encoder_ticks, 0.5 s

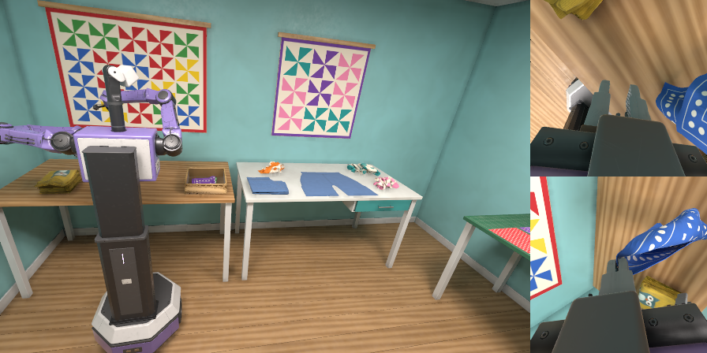R joints 138 -2 75 85 76 88 -49, 494 122 472, 63 3 -78, -74 -30 -60, 2. L joints 148 82 25 133 55 89 -114, 399 316 212, 16 3 -99, 67 -74 8, 24. Torso joints 833. Base. Camera -1328 -384 881, 89 -25 -39, -23 -97 9
3623,2020,2897,3012,2908,3048,1493,2,3729,2975,2327,3567,2677,3059,747,24,833,0,0,2048

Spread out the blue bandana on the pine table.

3576,2110,2837,3143,2855,2992,1583,0,3729,2975,2327,3566,2677,3058,747,24,833,0,0,2048
